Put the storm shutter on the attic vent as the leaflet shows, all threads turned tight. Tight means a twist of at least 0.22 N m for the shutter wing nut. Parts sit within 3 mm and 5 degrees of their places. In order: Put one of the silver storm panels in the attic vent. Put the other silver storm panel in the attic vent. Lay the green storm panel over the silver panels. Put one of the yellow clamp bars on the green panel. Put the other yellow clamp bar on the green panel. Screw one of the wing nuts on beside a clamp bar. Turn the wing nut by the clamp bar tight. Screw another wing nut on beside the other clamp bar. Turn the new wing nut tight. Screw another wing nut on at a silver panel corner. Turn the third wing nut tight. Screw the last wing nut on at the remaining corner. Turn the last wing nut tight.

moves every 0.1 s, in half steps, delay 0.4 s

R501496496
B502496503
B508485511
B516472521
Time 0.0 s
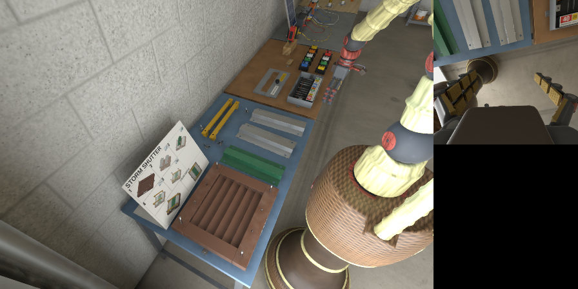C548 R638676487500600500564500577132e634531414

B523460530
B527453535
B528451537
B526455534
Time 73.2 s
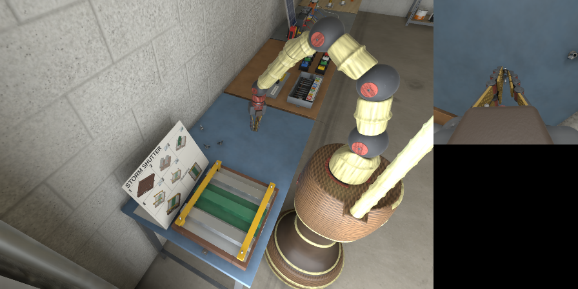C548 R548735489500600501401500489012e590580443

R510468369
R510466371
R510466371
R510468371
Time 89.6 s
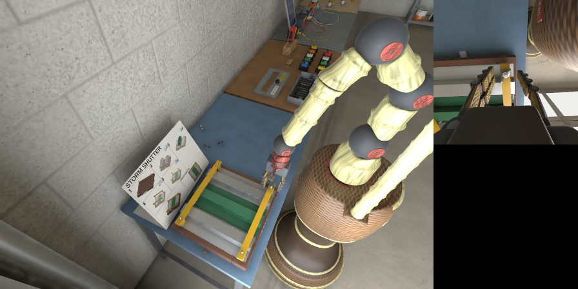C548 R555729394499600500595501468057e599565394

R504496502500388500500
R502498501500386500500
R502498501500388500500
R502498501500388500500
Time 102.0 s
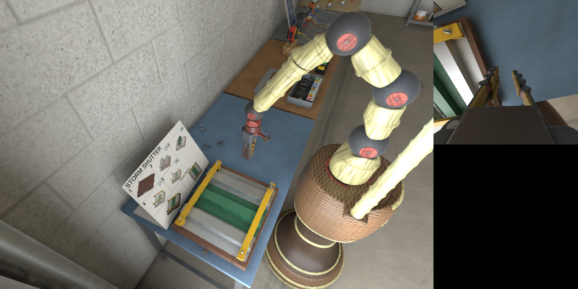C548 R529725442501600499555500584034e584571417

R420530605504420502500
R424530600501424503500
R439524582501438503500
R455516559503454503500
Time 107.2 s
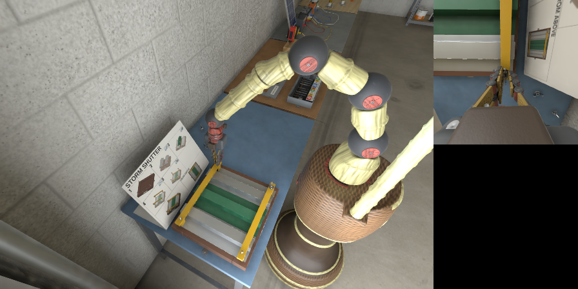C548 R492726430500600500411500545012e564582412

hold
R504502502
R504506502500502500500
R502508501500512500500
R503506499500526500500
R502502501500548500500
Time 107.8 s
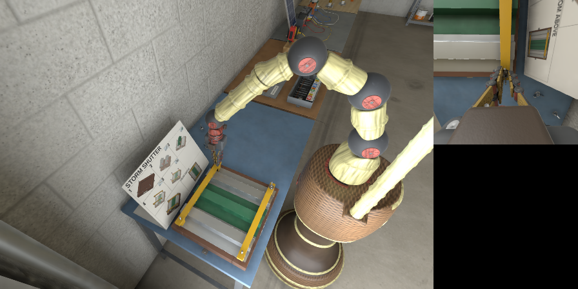C548 R492727430500600500411500545012e563583412

R502502501499570502500
R504502502499592502500
R504500502500608500500
R504500502500614500500
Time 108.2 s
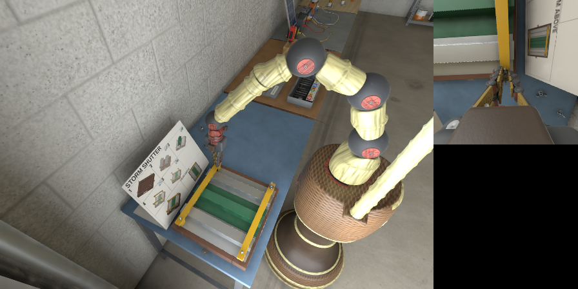C548 R492728430500600500417500556012e563584412

R504500500500614500500
R504498500500614500500
R503498499500614500500
R503498499500614500500
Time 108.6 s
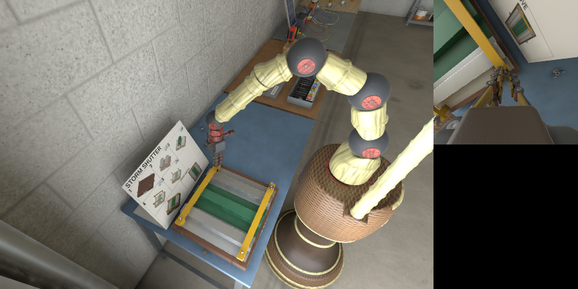C548 R492728430500600500472500596012e563584412

R503496499500614500500
R503496499502614501500
R503496499502614501500
R503496499499612502500
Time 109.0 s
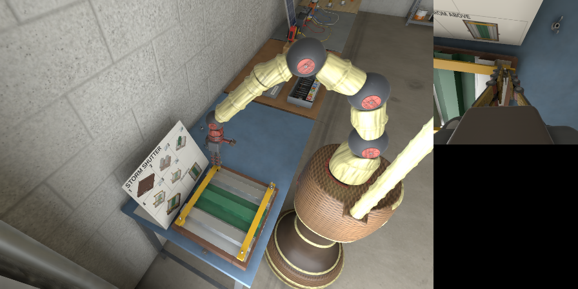C548 R492729430500600500551500586012e563584412

R503496499499612502500
R503496499500614500500
R503496499500614500500
R503496499499614502500
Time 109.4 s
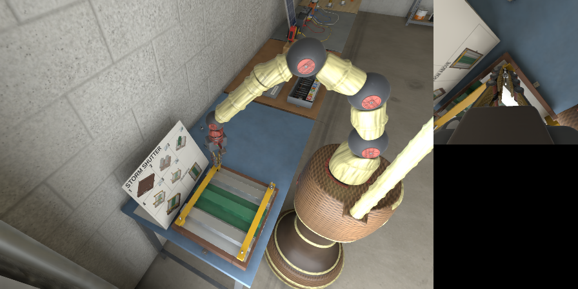C548 R492729430500600500598500521012e563583412

R503496499499612502500
R502496501500612500500
R500496500500610500500
R502496501500592500500
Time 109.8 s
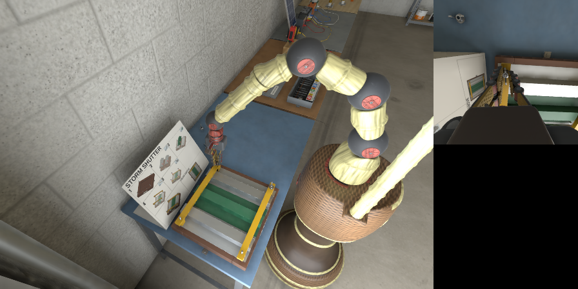C548 R492729430500600500582500442012e563583412

R502496501500566500500
R502496501500536500500
hold
hold
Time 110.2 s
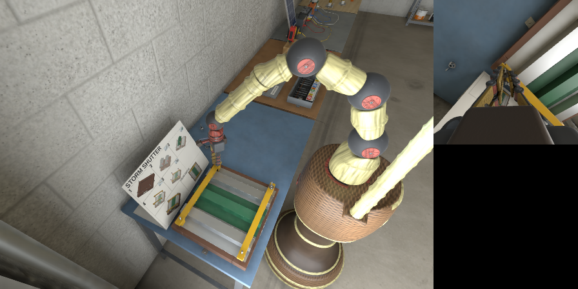C548 R492729429500600500516500401012e563584412

hold
R503496499500496500540
R503496499500492500540
R503496499500486500540
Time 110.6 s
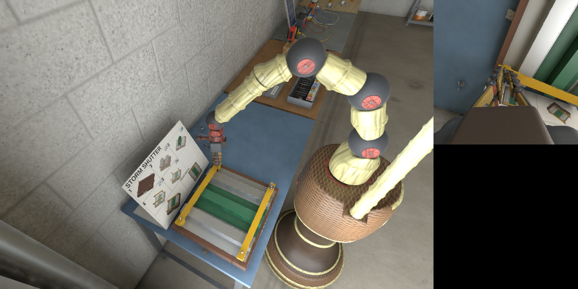C548 R492729429500600500493500400012e563584412

R503496499500482500540
R502496501500472500540
R504498502500460500538
R504498502500444500500
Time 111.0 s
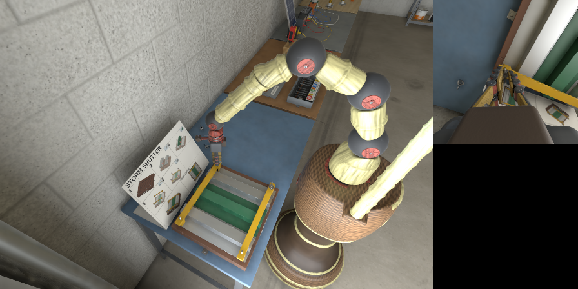C548 R492729429500600500499500400014e563584412

R504498502499430502500
R504496502499410502500
R504496500500396500500
R504496500500390500500
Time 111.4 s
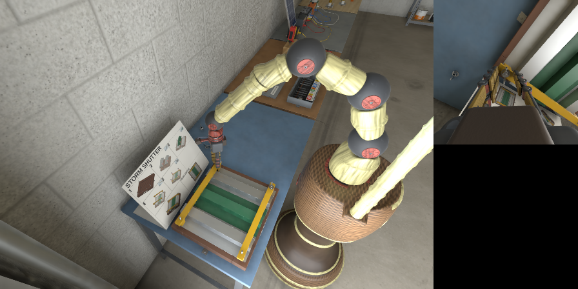C548 R492729429500600500527500404046e563584412

R502496501500388500500
R503496503500388500500
R504496502500388500500
R504496502500386500500
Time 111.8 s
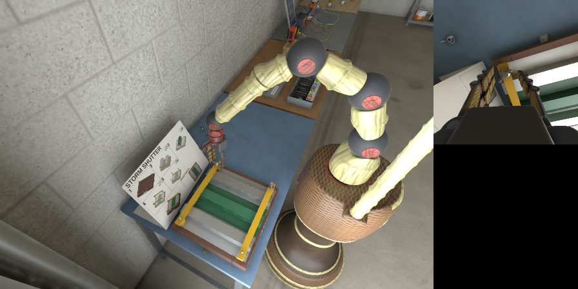C548 R492729429500600500584500445058e563583412

R502496501500386500500
R502498501500388500500
R502498501500388500500
R502496501500388500500
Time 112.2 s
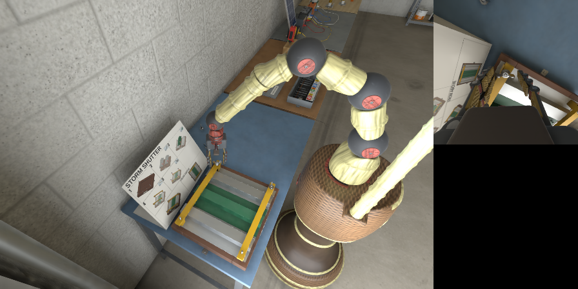C548 R492729430500600500597500524058e563583412

R502496501500388500500
R502496501500388500500
R504496502500388500500
R502496501500388500500
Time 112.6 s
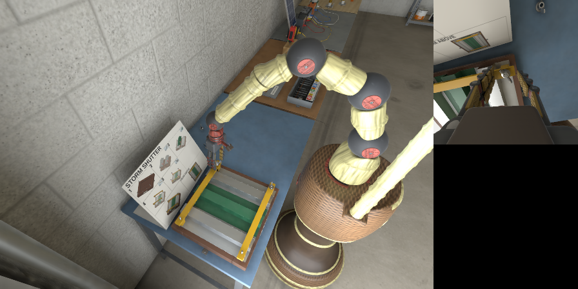C548 R492729430500600500548500588058e563584412

R502498501500388500500
R502498501500388500500
R502496501500388500500
R503496499500388500500
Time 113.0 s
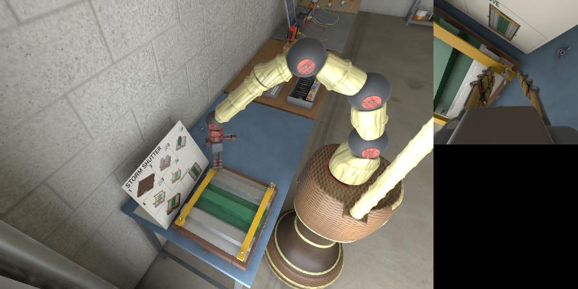C548 R492729430500600500469500595058e563584412

R503496499500388500500
R503496499500386500500
R502496501500386500460
R502496501500388500460
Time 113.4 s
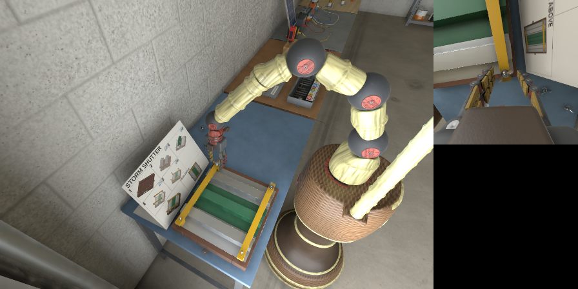C548 R492729430500600500409500542058e563584412

R504498500500390500460
R504496500499400502500
R504496500500416500500
R502496501500436500460
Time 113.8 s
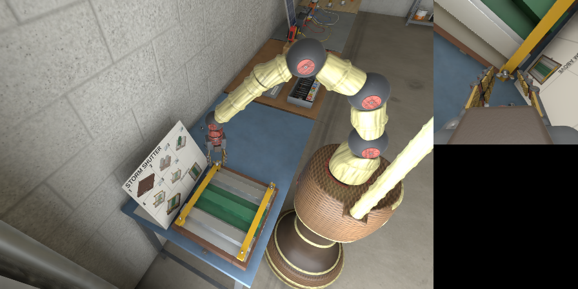C548 R492729430500600500408500462058e563584412

R502498501498456499466
hold
R504496502500504500500
R501496498499524502500
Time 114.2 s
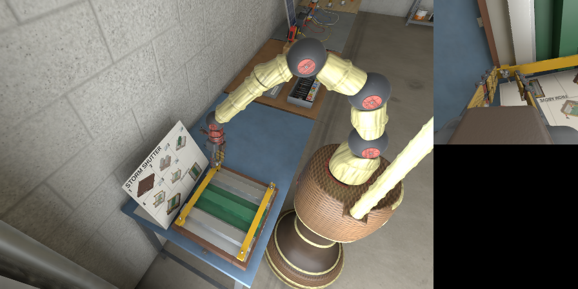C548 R492729429500600501448500415035e563584412

R503496499500538500500
R503496499500554500500
R503496499500572500496
R503496499500594500500
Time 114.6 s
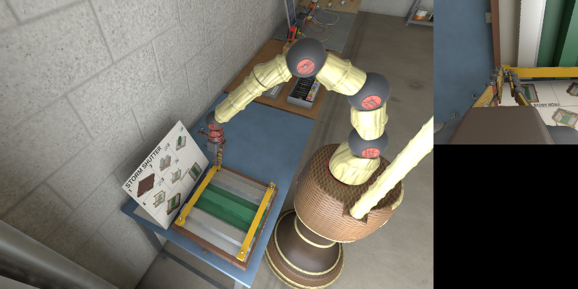C548 R492729430500600500449500414013e563584412

R502496501500610500500
R502496501500618500500
R502496501500622500500
R502496501500620500500
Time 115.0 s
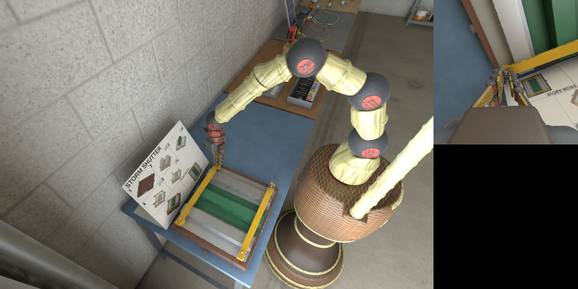C548 R492729430500600500414500449013e563584412

R502496501500620500500
R502496501500620500500
R502496501500620500500
R503496499500620500500
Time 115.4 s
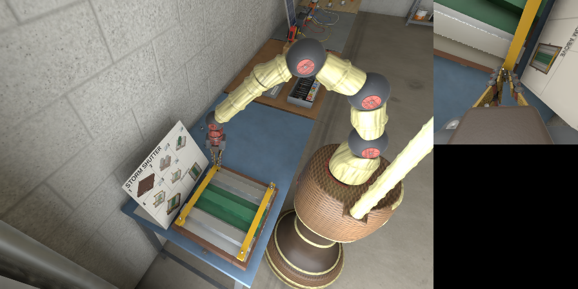C548 R492729430500600500405500533013e563584412

R503496499500620500500
R503496499500620500500
R503496499499620502500
R503496499499620502500
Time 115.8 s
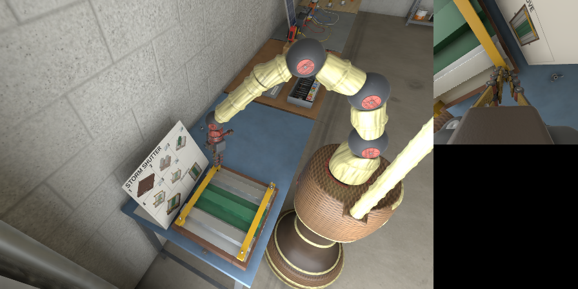C548 R492729430500600500464500593013e563584412

R503496499500620500500
R503496499500620500500
R503496499499620502500
R503496499499620502500
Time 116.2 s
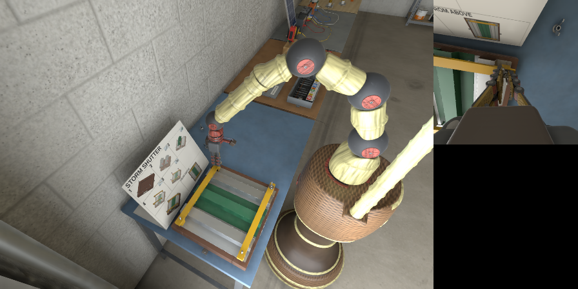C548 R492729430500600500549500587013e563584412

R503496499499620502500
R503496499500620500500
R501496498500620500500
R501496498500620500500
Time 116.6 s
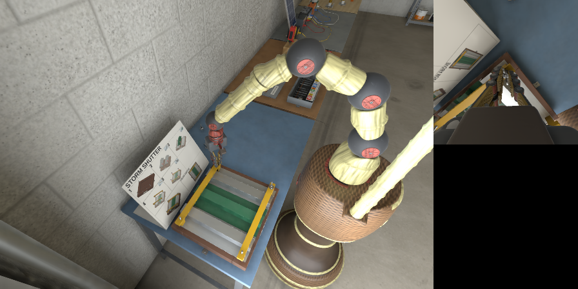C548 R492729430500600500598500519013e563584412

R501496498501620503500
R501496498501620503500
R501496498500614500500
R501496498500594500500
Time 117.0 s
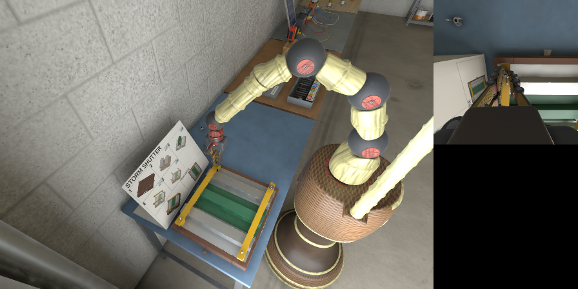C548 R492729430501600500578499437013e563584412

R500496500500568500500
R502496501499536502500
R502496501499514502500
hold
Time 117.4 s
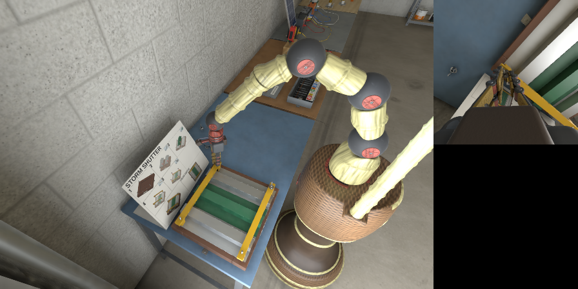C548 R492729429501600500509500400013e563584412

hold
R501496498500494500540
R501496498500490500540
R501496498500486500540
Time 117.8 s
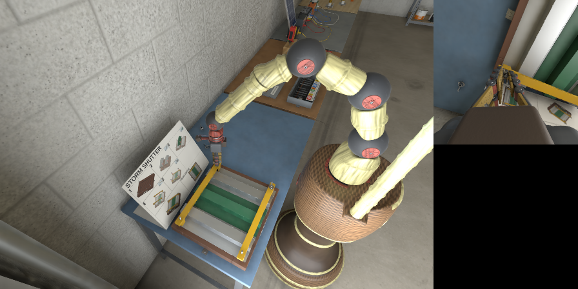C548 R492729429500600500492500400013e563584412

R503496499499482502540
R503496499499470502540
R502496501500458500540
R504496502500444500535
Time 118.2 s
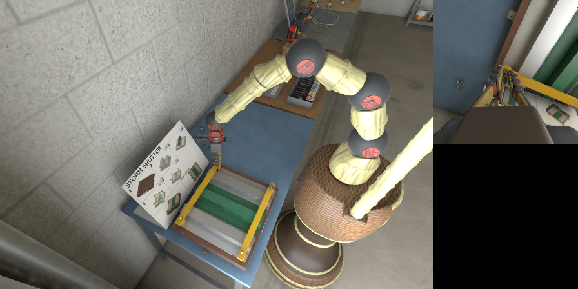C548 R492729429501600500498500400013e563584412

R504496502500430500500
R504496502500410500500
R504496502500396500500
R504496502500390500500
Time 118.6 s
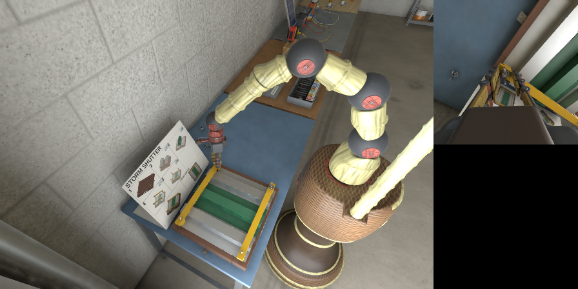C548 R492729429500600500527500404040e563584412

R504496502500388500500
R502496501500388500500
R502498501500388500500
R504498502498388499500
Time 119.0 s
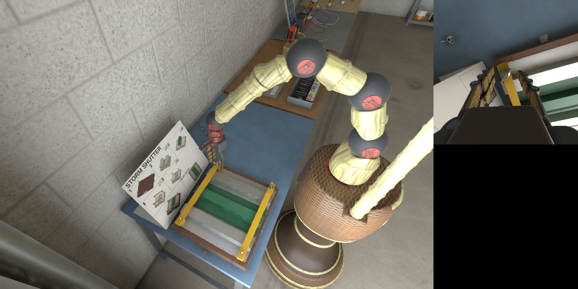C548 R492729429500600500584500445058e563584412

R504496502498386499500
R502496501500386500500
R502496501500388500500
R502496501500388500500
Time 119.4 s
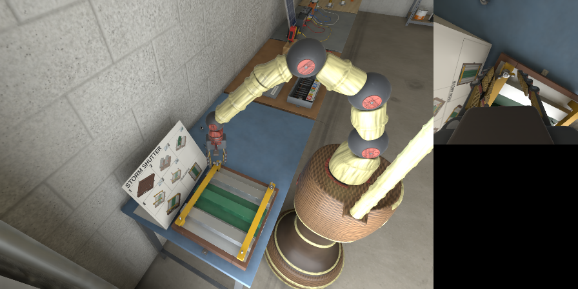C548 R492729429500600500597500524058e563584412

R502496501499388502500
R502498501500388500500
R504496502500388500500
R502496501500388500500
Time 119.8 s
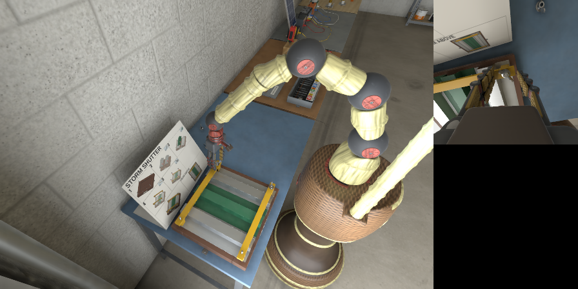C548 R492729430500600500548500588058e563584412

R502496501500388500500
R502498501500388500500
R502496501500388500500
R503496499500388500500
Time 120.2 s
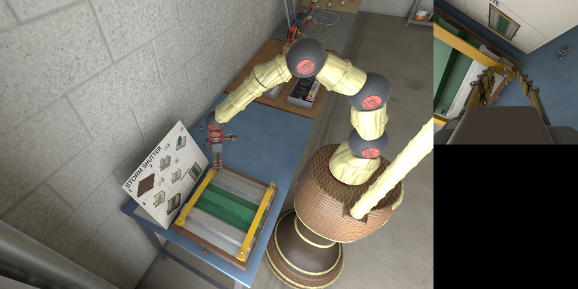C548 R492729430500600500469500595058e563584412

R503496499500388500500
R503496499500388500500
R502496501500386500460
R502496501500386500460
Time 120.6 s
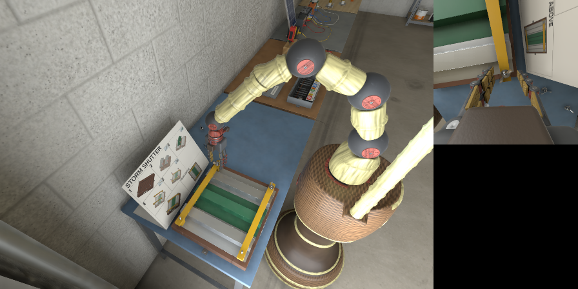C548 R492729430500600500409500542058e563584412

R504498500500390500460
R504498500498402499500
R504496500498416499500
R502496501499434502460
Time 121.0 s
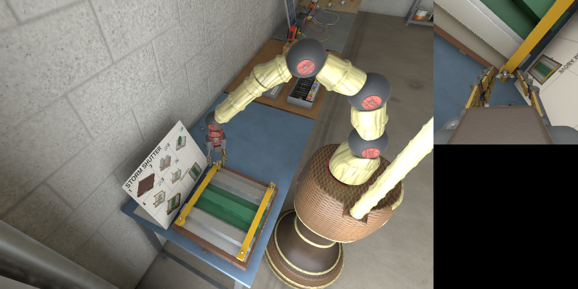C548 R492729429500600501408500462058e563584412

R502496501499456502462
R504496502500482500500
R502496501500504500500
R499496497500524500500
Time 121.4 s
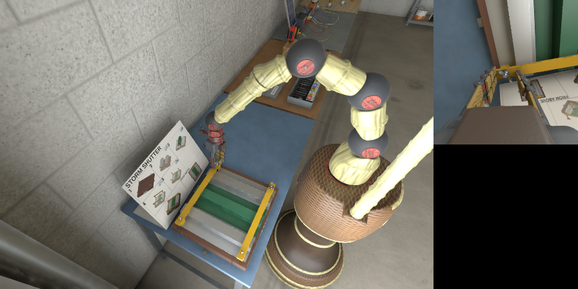C548 R492729429500600500448500415039e563584412

R499496497500538500500
R500496500500554500500
R502496501499572502500
R502496501499594502497
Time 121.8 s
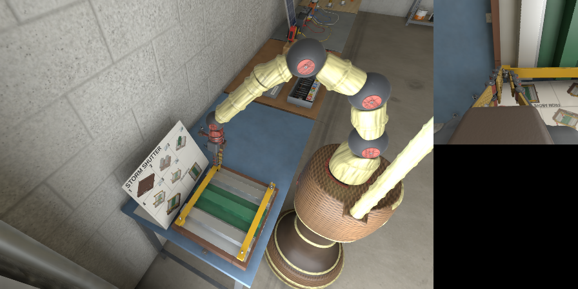C548 R492729429500600500449500414013e563584412

R502496501500612500497
R502496501500618500497
R502496501500620500497
R502496501500620500506
